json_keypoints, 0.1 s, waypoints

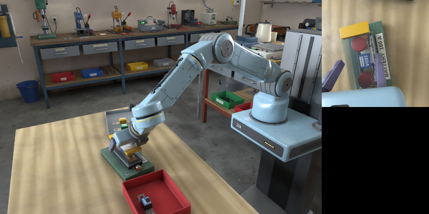R 722 3 927, 11 -60 -79, -99 -16 -1, 72. Base. Camera 945 729 1399, -38 -82 -42, -90 43 -2
{"arm": {"points": [709.5, 76.1, 1021.3, 767.5, 10.9, 927.0, 676.7, -3.9, 926.2]}, "base": [0.0, 0.0, 0.000]}

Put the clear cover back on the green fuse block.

{"arm": {"points": [702.4, 74.4, 1029.2, 760.1, 8.9, 934.8, 669.3, -5.8, 934.3]}, "base": [0.0, -0.3, 0.000]}
